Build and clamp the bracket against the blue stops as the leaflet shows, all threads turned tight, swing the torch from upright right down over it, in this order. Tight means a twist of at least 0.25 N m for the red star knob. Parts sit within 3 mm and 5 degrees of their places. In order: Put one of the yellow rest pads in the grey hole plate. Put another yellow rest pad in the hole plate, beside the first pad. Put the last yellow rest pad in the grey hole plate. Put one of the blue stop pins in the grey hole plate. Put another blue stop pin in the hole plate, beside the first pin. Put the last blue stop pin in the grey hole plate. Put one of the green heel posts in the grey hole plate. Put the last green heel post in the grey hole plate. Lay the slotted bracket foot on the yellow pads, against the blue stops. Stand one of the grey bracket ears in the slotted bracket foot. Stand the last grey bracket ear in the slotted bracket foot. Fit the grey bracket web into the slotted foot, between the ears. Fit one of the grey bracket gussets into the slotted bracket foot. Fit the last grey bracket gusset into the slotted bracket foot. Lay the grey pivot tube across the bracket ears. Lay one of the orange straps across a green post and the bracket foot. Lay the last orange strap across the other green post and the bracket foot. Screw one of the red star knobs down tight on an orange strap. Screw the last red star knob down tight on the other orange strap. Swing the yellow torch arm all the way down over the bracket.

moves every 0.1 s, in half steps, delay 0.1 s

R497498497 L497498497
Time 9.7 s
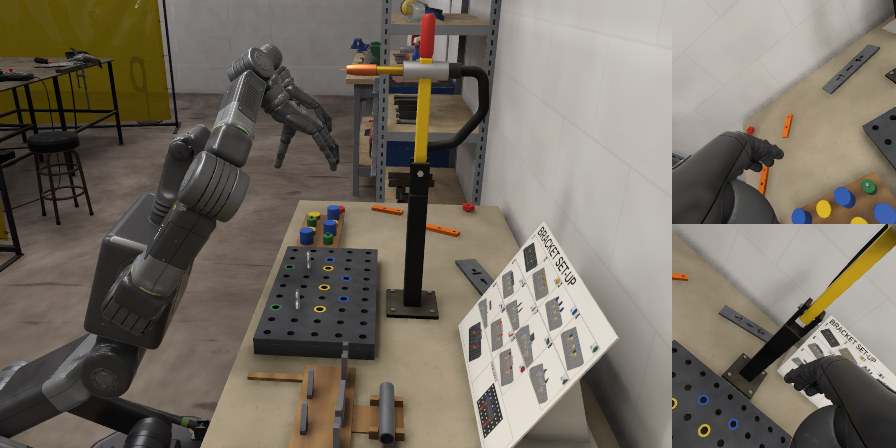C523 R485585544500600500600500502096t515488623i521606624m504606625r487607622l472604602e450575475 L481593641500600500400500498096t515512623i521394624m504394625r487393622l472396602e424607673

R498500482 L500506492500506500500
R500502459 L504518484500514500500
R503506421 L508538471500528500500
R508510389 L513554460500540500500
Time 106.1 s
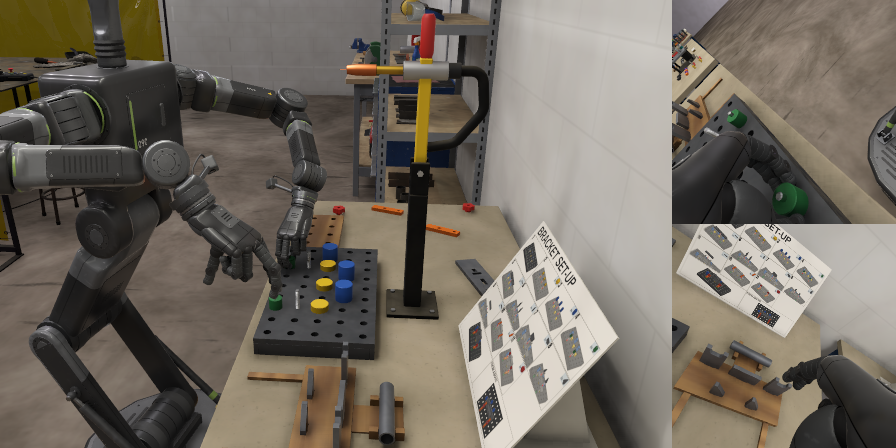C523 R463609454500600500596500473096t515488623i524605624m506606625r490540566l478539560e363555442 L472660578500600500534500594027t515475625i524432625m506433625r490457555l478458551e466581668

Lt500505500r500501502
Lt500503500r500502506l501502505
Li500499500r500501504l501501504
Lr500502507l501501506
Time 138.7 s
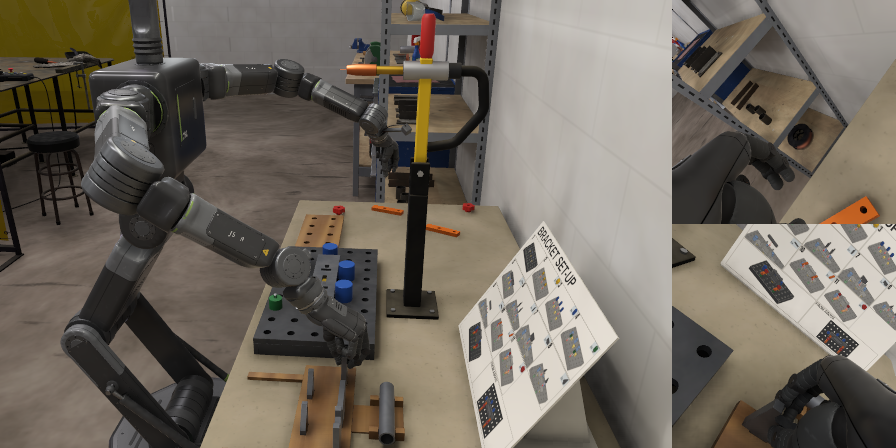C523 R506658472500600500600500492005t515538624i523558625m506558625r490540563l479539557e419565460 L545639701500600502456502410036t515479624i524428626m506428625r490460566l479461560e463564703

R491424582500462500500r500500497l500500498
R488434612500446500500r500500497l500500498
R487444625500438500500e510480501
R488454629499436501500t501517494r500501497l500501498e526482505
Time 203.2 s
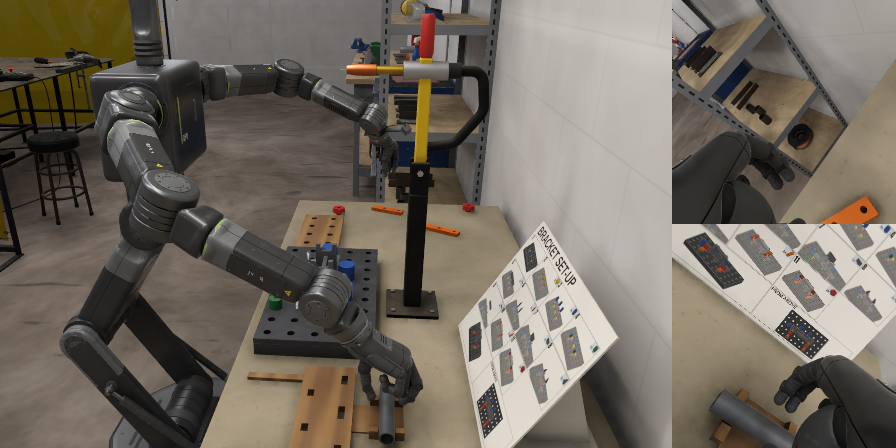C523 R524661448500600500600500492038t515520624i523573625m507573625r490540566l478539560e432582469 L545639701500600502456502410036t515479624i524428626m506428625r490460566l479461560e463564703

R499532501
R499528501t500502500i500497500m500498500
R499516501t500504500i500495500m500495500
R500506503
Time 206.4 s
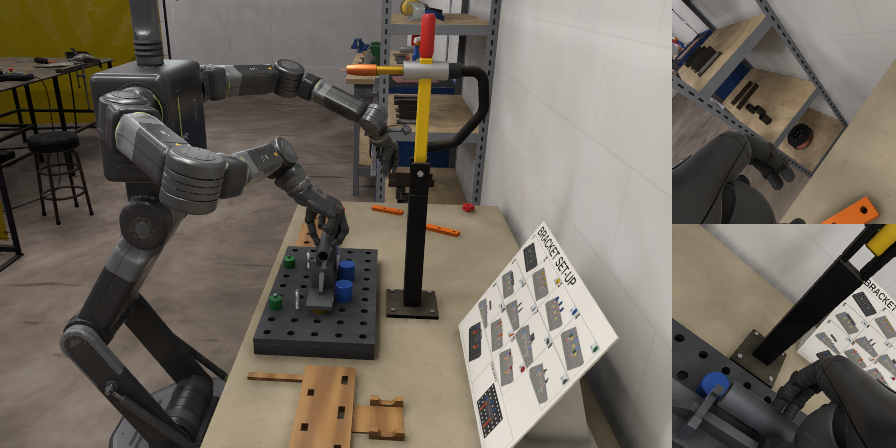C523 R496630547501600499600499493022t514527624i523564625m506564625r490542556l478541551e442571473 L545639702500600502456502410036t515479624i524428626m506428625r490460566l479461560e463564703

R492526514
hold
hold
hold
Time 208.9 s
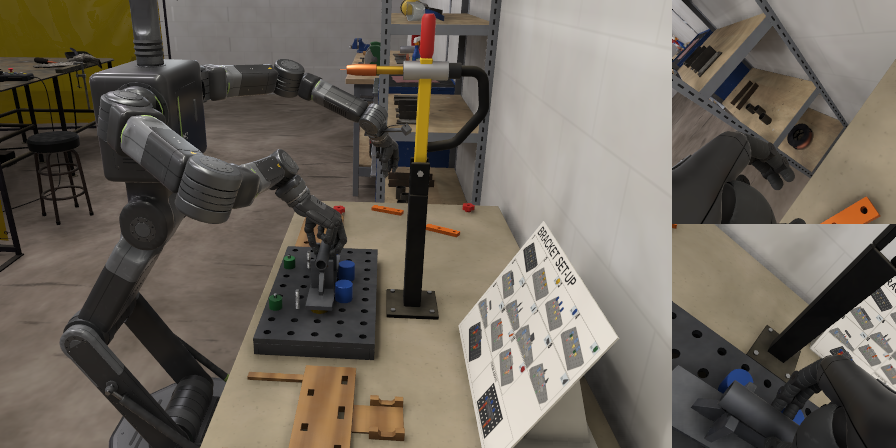C523 R495639551500600499600500491022t515527624i523564625m506564625r490543556l478542551e447577478 L545639702500600502456502410036t515479624i524428626m506428625r490460566l479461560e463564703

R497508497
hold
hold
hold
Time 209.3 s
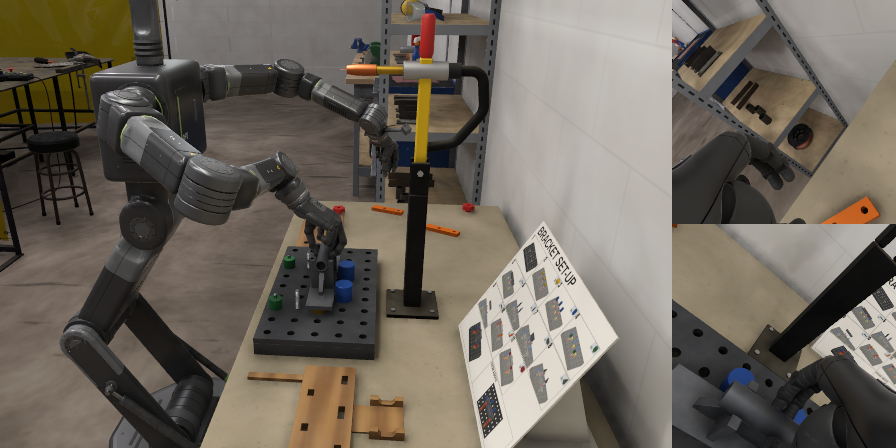C523 R495640551500600499600500491022t515527624i523564625m506564625r490543556l478542551e447578478 L545639702500600502456502410036t515479624i524428626m506428625r490460566l479461560e463564703

R499498499
hold
hold
hold
R499496499
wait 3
R497498500t501513497m500494498 L499500499
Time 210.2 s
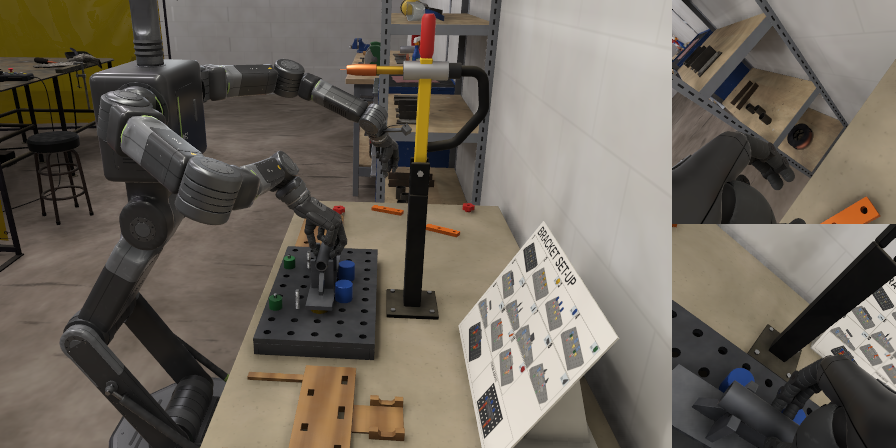C523 R495640551500600499600500491022t515527624i523564625m506564625r490543556l478542551e447577478 L545639702500600502456502410036t515479624i524428626m506428625r490460566l479461560e463564703

R496502499t500506499i500497499m500497499 L503520491500502500500
R496504499t500499500i500501500m499500500 L508546486
Rm500501500 L509580484499502499500
Rt500498500i500502500m500502500 L507598490499502499500
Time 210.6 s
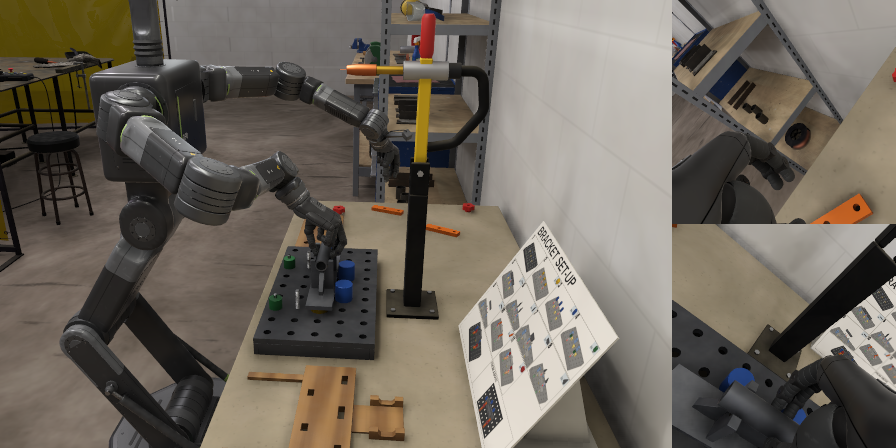C523 R495641551500600499600500491025t515526624i523565625m506565625r490543556l478542551e447578478 L547646700500600502455502411036t515479624i524428626m506428625r490460566l479461560e465568700

Rt500498500i500502500m500502500 L500596494
Rt500497500i500503500m500503500 L497570497e511536474
Rt500492500i500509500m500509500r500499502l500500502 L497538497
R499494499t500494500r500498506l501498505
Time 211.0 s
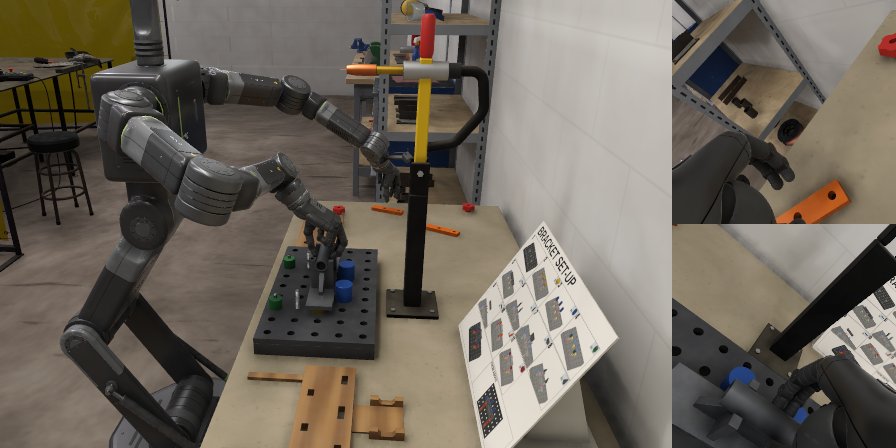C523 R495641551500600499600500491029t515523624i523568625m506567625r490543556l478542551e447578478 L547661699500600501454501411036t515479624i524428626m506428625r490460566l479461560e467576696

R499476499r500498504l501497505
R498450496r500498507l501498505
R495416485500494500500m500501500l500500503
R490398463500486500500r500500504l500500503
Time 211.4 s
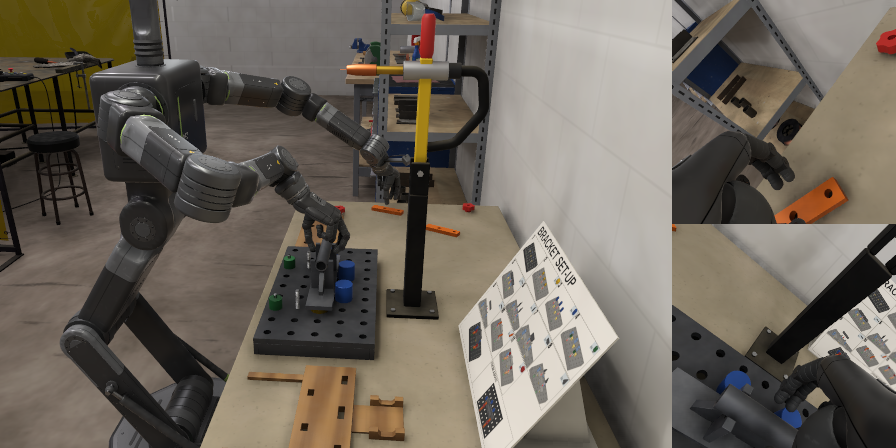C523 R495633550500600499600500492042t515518624i524575625m506575625r490540563l479540557e446574477 L547662699501600501454501411036t515479624i524428626m506428625r490460566l479461560e467576695

R481410427500468500500r500500502
R471440393500454500500e362446413
R468474371500444500500r500500501e334456417
R466492367501442501500
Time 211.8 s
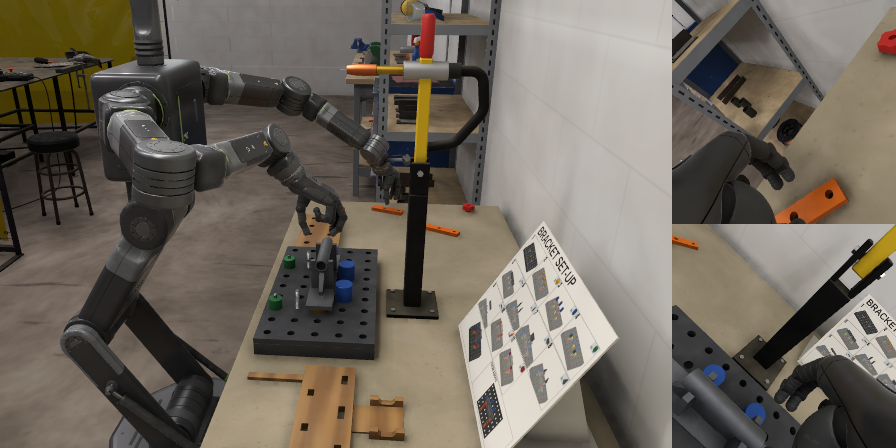C523 R492621536500600499599500513042t515518624i524575625m506575625r490540565l478539559e433566466 L547662699501600501454501411036t515479624i524428626m506428625r490460566l479461560e467576695

R468500374501444501500
R473500383500448500500
R474500385500448500500
R474502385500448500500
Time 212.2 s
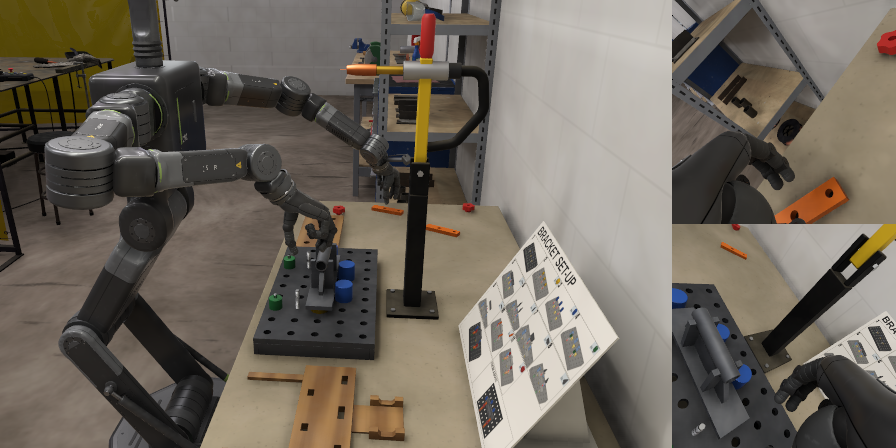C523 R487621513500600499588500547042t515518624i524575625m506575625r490540566l478539559e405562457 L547662699501600501454501411036t515479624i524428626m506428625r490460566l479461560e467577695

R474502396501452499500
R478500419501460499500
R486498448501474499500
R491498475500486500500
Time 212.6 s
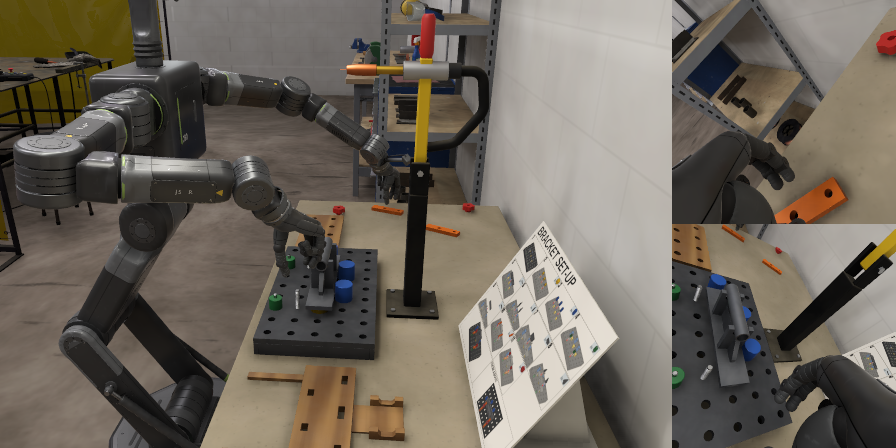C523 R483621494501600501572499569042t515518624i524575625m506575625r490540566l478539559e394562456 L547662699501600501454501411036t515479624i524428626m506428625r490460566l479461560e467577695

R496498493
hold
hold
hold
L499498501
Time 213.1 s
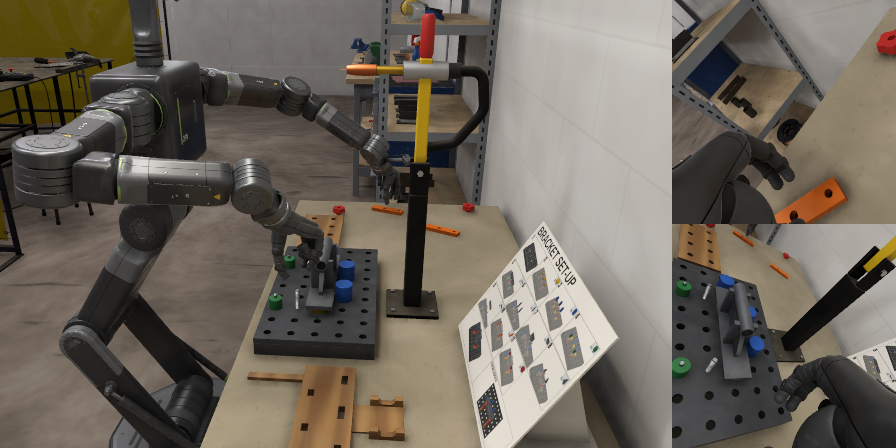C523 R483621492500600501569499572042t515518624i524575625m506575625r490540566l478539559e393562456 L547662699501600501454501411036t515479624i524428626m506428625r490460566l479461560e467577695

R497500503
hold
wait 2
L497516500
L497534500
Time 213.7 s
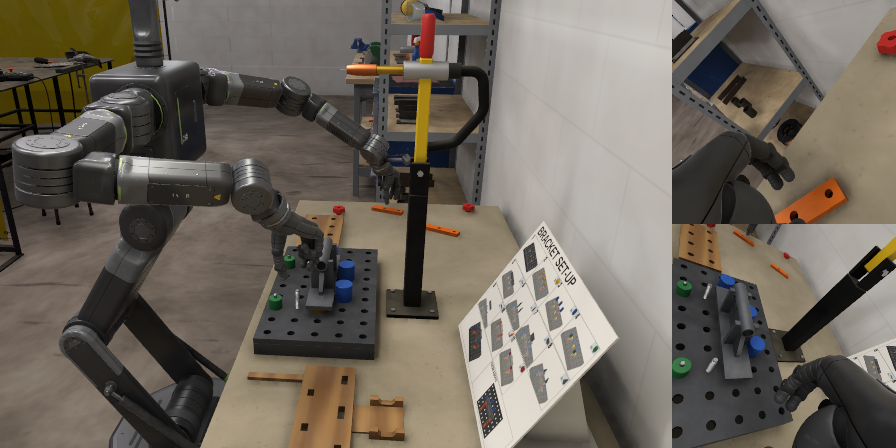C523 R482622492500600501569499572042t515518624i524575625m506575625r490540566l478539559e393562456 L547662699501600501454501411036t515479624i524428626m506428625r490460566l479461560e467577695

L497546500
L499542499t500497500i500504500m500503500
L497526500t500495500i500506500m500505500
Lt500495500m500505500
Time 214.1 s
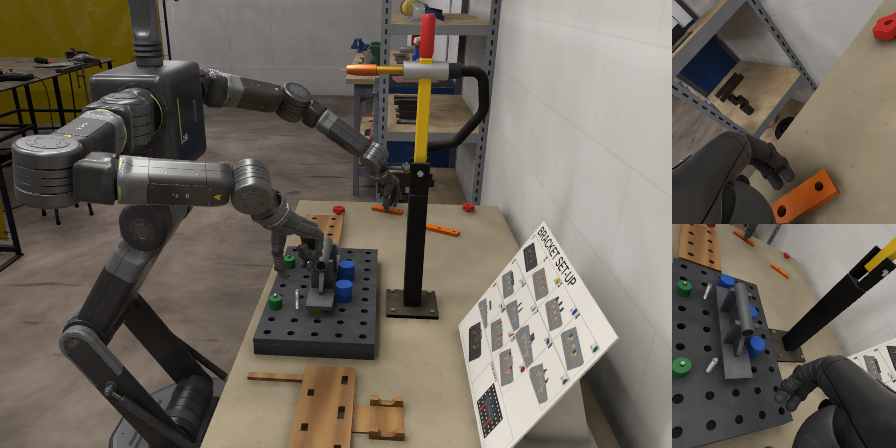C523 R482622492500600501569499572042t515518624i524575625m506575625r490540566l478539559e393562456 L547669699501600501454501411035t515478624i524428626m506428625r490460566l479461560e468581692

L499500501t500495500i500506500m500505500
Lt500496500i500506500m500505500
Lt500496500i500506500m500505500
Lt500498499i500502499m500501499
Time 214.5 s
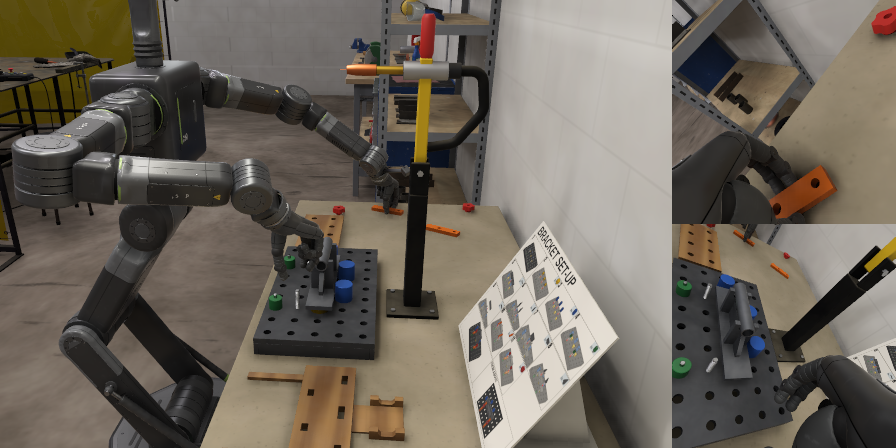C523 R482622492500600501569499572042t515518624i524575625m506575625r490540566l478539559e393562456 L547671699501600501454502411023t515473625i524435626m506435626r490460566l479461560e468582691

Lt500492498i499504498m500503498r500500499l500500499
Lt501485496i499507497m500506497r500500497l500500497
Lt501482495i498509497m499508497l501500497
L499498501r500500497
Li499509497r500500497l501499497
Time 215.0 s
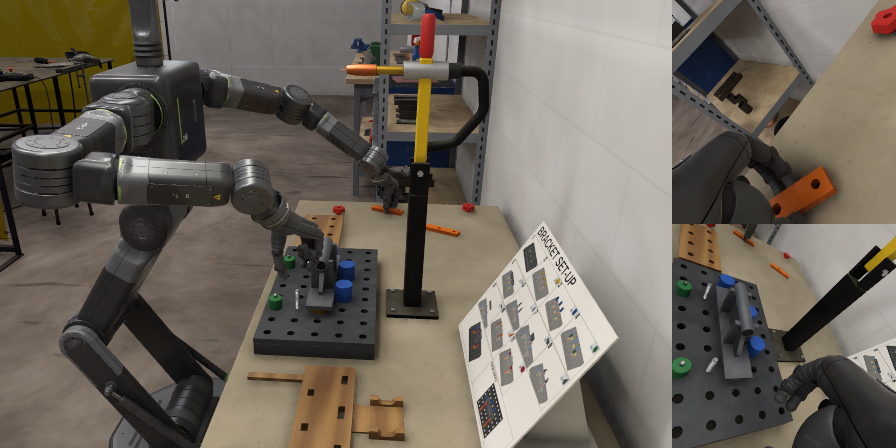C523 R482622492500600501569499572042t515518624i524575625m506575625r490540566l478539559e393562456 L547671699501600501454501411021t515472624i524436625m507436625r490460564l479461557e468582691

L499494501t502483495
L497474500r500500497e502478507
L496454493501504499500r500500497l500500498
L482442469501520499500
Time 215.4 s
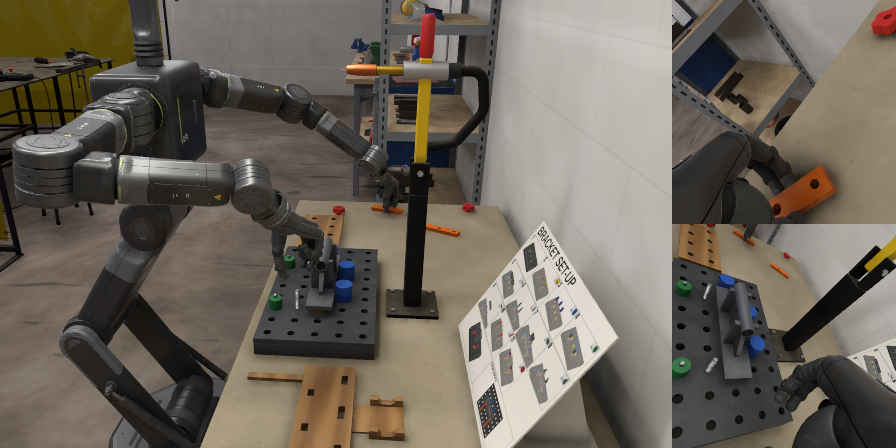C523 R483622492500600500569499572042t515518624i524575625m506575625r490540566l478539559e393562456 L547669699501600501454501411021t515472624i524436625m506436625r490460560l479460554e468582692

L464448442501540501500i498509498m500508497r500499497l500500498
L451458421499554501500
L448470412499558501500
L445482410500560500500r499499499l500499499e476476535
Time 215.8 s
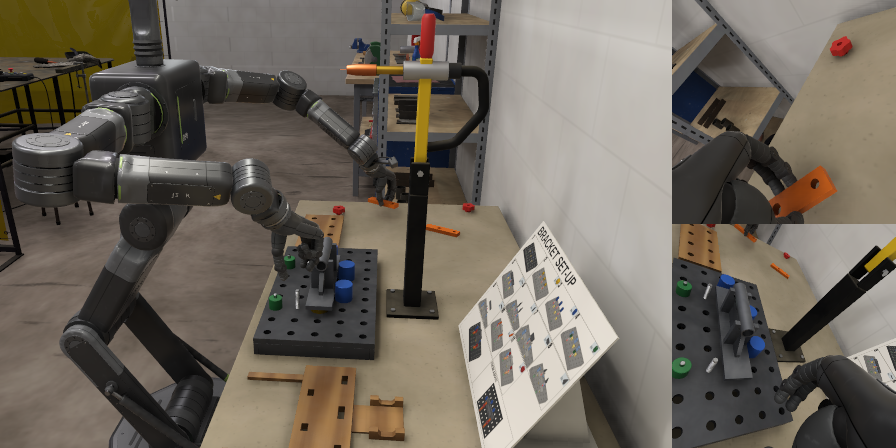C523 R482622492500600501569499572042t515518624i524575625m506575625r490540566l478539559e393561456 L541660687501600502433502426021t515472624i524436626m506436625r490459557l479460552e464573700

L448482407500560500500
R499498501 L448482410499560501500
L446482408499560501500r500499499l500499499
L446484408499560501500e488488513
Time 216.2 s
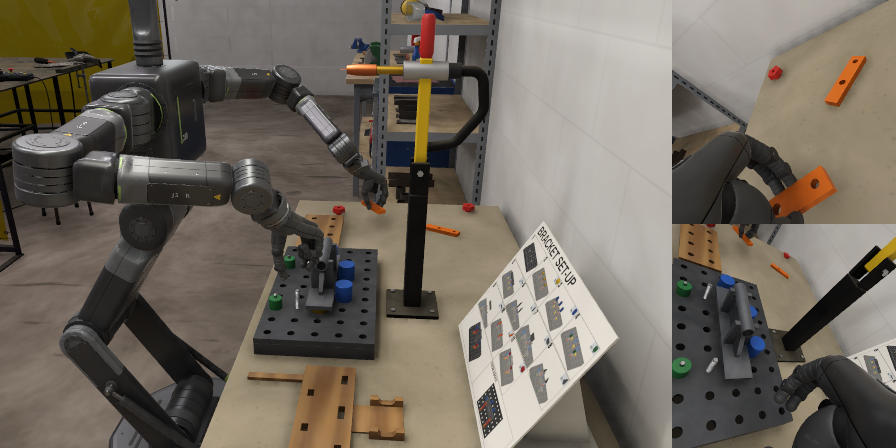C523 R482622492500600501569499572042t515518624i524575625m506575625r490540566l478539559e393561456 L531657670501600501410502457021t515472624i524436626m506436625r490458557l478459551e459569706

L446482408500560500500e495488506
L448482410499560499500e497482506
L447484411499560501500
L448482410499560501500
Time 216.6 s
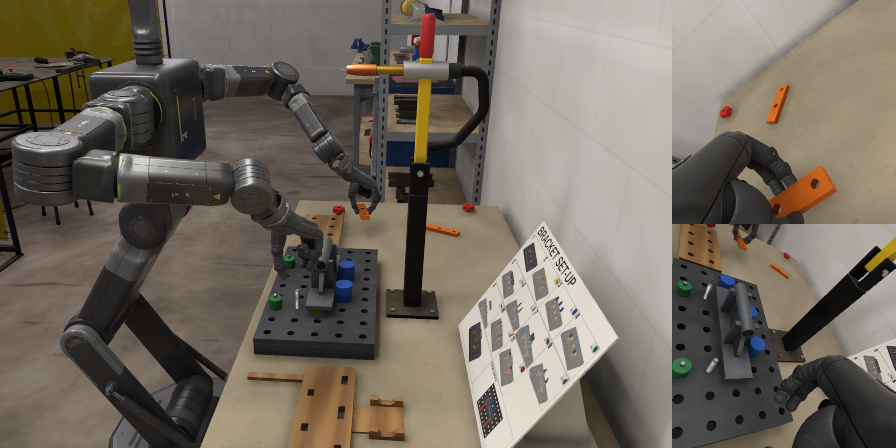C523 R482622493500600501569499572042t515518624i524575625m506575625r490540566l478539559e393561456 L522655652502600501400502495021t515472624i524436626m506436625r490458556l478458551e458567708

L448480410499560501500
L448484410500560500500e516488483
L447482411500560500500e521482478
L448482410500560500500e527474471
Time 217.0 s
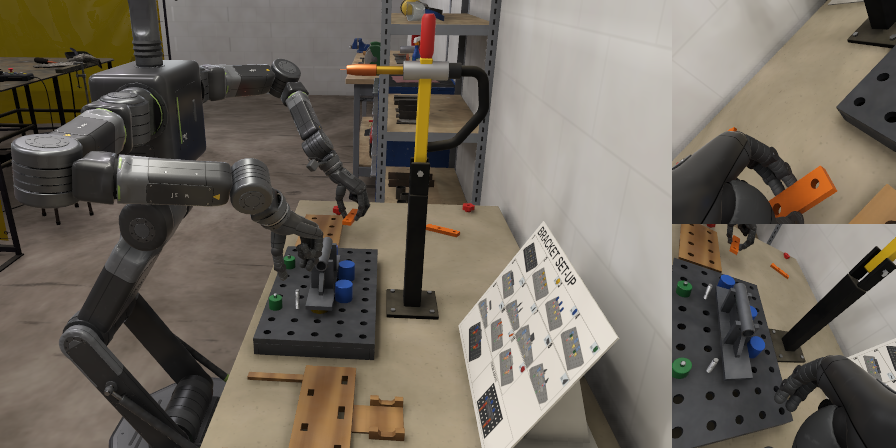C523 R482621492500600501569499572042t515518624i524575625m506575625r490540566l478539559e393561456 L511651633502600500408502538021t515472624i524436626m506436625r490458556l478458551e461564705

L446482408499560501500e532474464
L448482410499560501500e534474458
L447482411499560501500e538468448
L447482411499560501500e541460437
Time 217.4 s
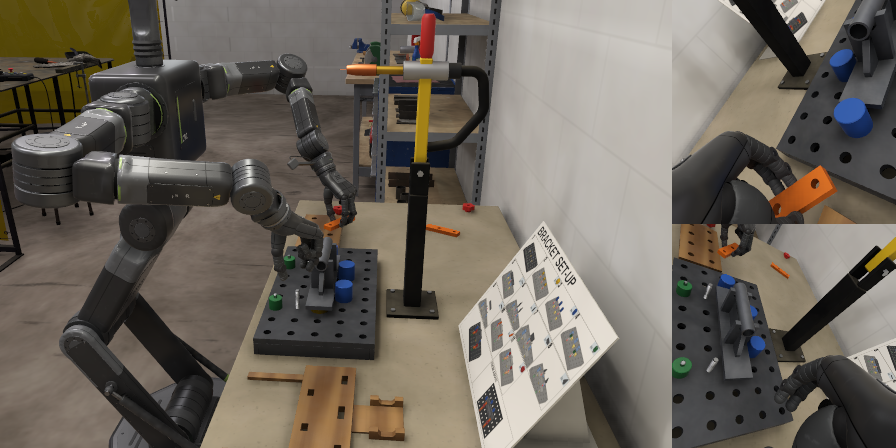C523 R482622492500600501569499572042t515518624i524575625m506575625r490540566l478539559e393561456 L501648615501600500430501571021t515472624i524436626m506436625r490458556l478458551e467559698

L448482412497558500500e543450425
L448482410499560499500e544446407
L449482411500560500500
L448482410500560500500
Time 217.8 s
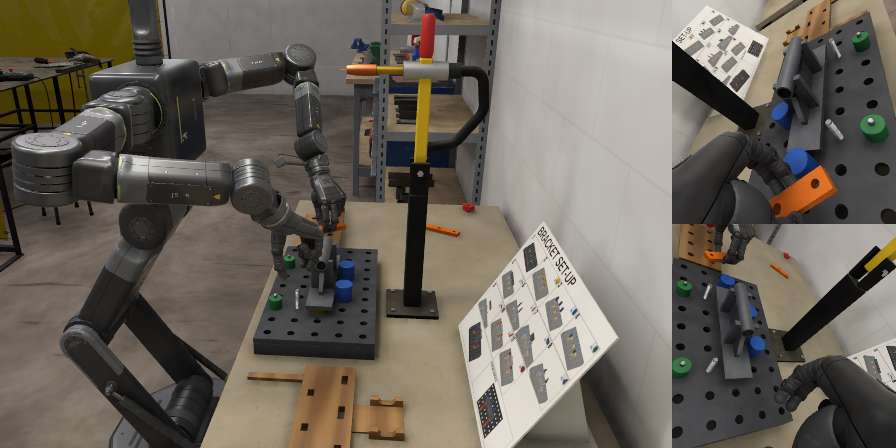C523 R482622492500600500569499572042t515518624i524575625m506575625r490540566l478539559e393561456 L492646597501600499463501593021t515472624i524436626m506436625r490458556l478458551e476549681

L448480412499558501500
L449482414499556501500
L454488423500552500500
L467508447500536500500
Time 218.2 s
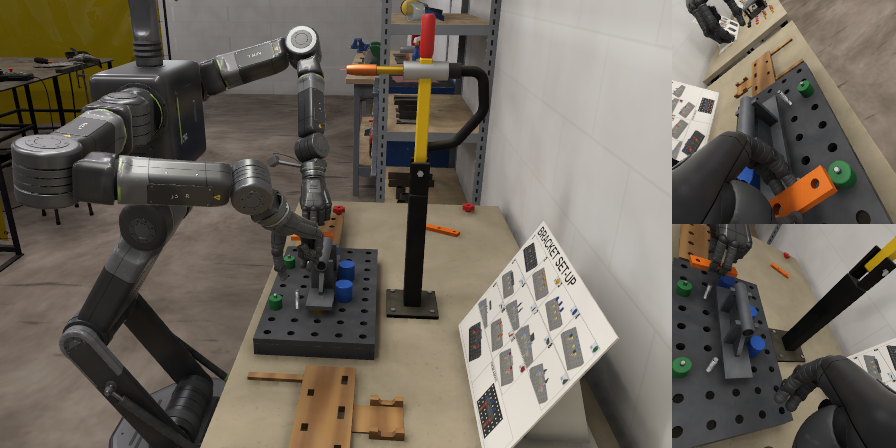C523 R482622492500600501569499572042t515518624i524575625m506575625r490540566l478539559e393561456 L484643582500600498495502600021t515472624i524436626m506436625r490458556l478458551e479538661

L479526472500520500500
L491526495
hold
hold
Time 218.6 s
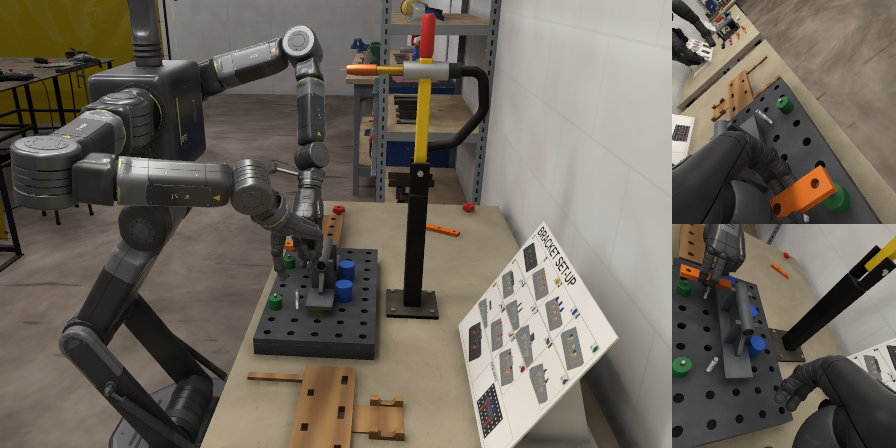C523 R482622492500600501569499572042t515518624i524575625m506575625r490540566l478539559e393561456 L480647577500600499508501600021t515472624i524436626m506436625r490458556l478458551e479536646

hold
hold
L497498500
L497500500500500497500
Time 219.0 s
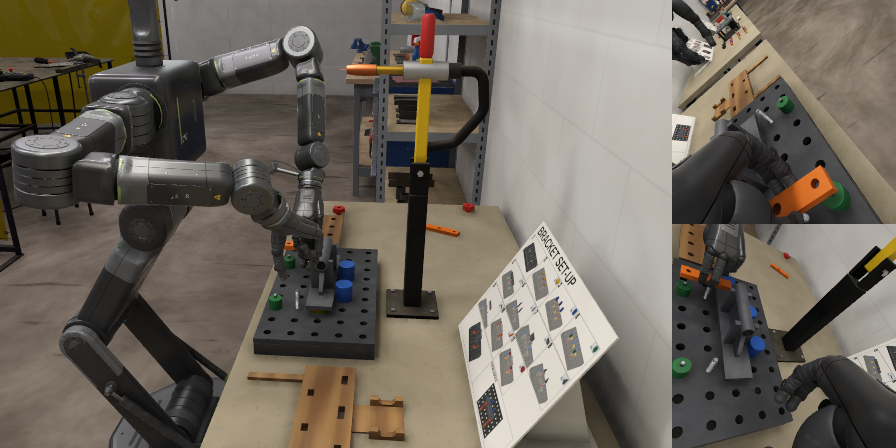C523 R482622492500600501569499572042t515518624i524575625m506575625r490540566l478539559e393561456 L480647577500600499508501600021t515472624i524436626m506436625r490458556l478458551e479537647

L497502500498500496500
L496504502
L499506501
L499510501
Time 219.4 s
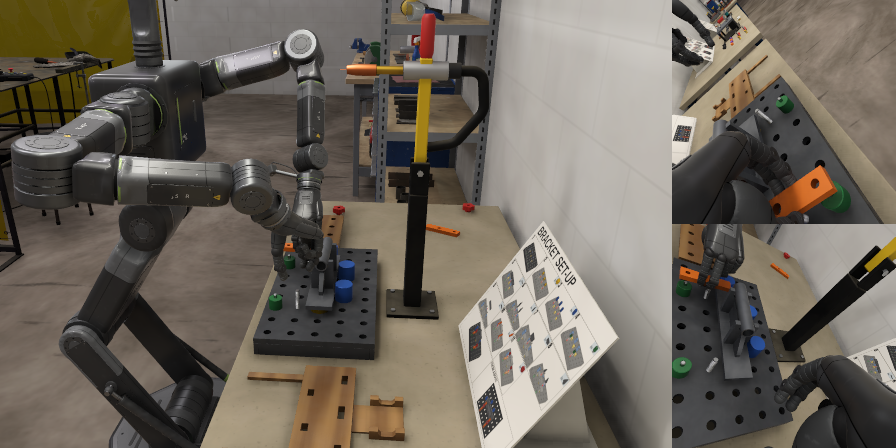C523 R482622492500600501569499572042t515518624i524575625m506575625r490540566l478539559e393561456 L480648576501600498508502600021t515472624i524436626m506436625r490458556l478458551e480539649

L499510501
L499510501
L499508501
L499508501
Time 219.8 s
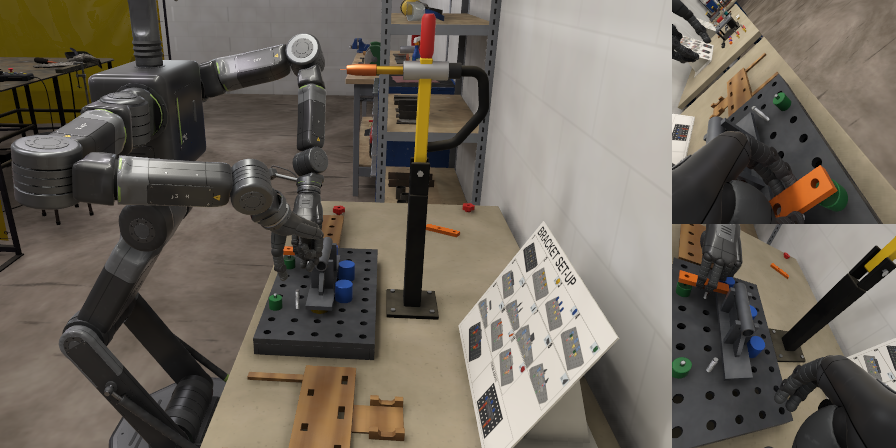C523 R482622492500600501569499572042t515518624i524575625m506575625r490540566l478539559e393561456 L480651576501600498508502600021t515472624i524436626m506436625r490458556l478458551e481542649

L499508501
L499508501
L499508501
L497508503
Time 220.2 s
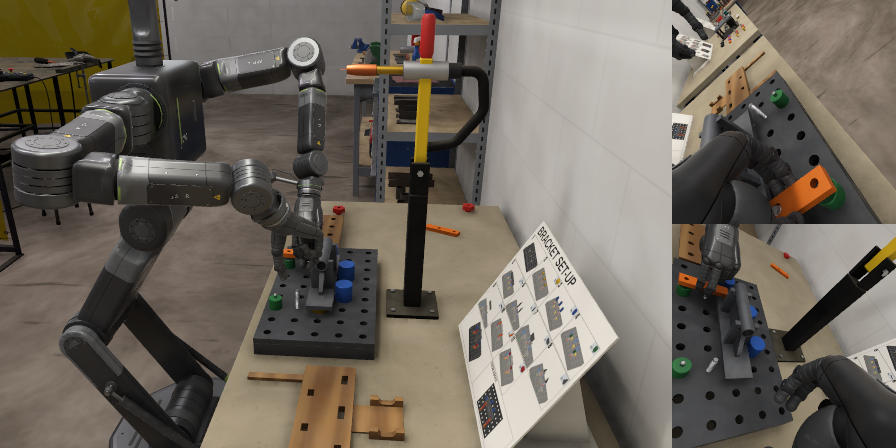C523 R482622492500600501569499572042t515518624i524575625m506575625r490540566l478539559e393561456 L480653576501600498508502600021t515472624i524436626m506436625r490458556l478458551e481544649

L499506501
hold
L499500501
hold
hold
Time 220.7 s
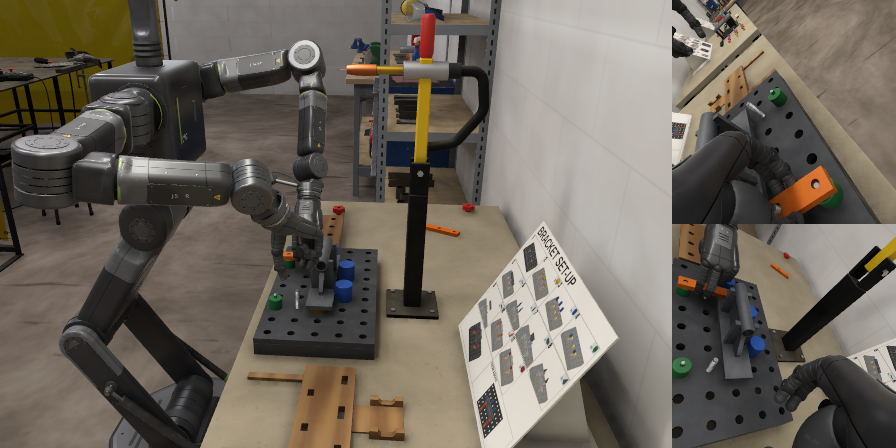C523 R482622492500600501569499572042t515518624i524575625m506575625r490540566l478539559e393561456 L480654576501600498508502600021t515472624i524436626m506436625r490458556l478458551e482546650

Lt501487497i499507498m500505499
Lt500496499i500502499m500502499
Lt500501500i500499500m500499500
Lt500501500
Lt500501500i500498500m500498500
Lt500502500i500497500m500497500
Lt500505500i500493500m500494500r500501502l500501501
Lt500507500i500492500m500493500r500503503
Lt500504500i500495500r500502506l501502505
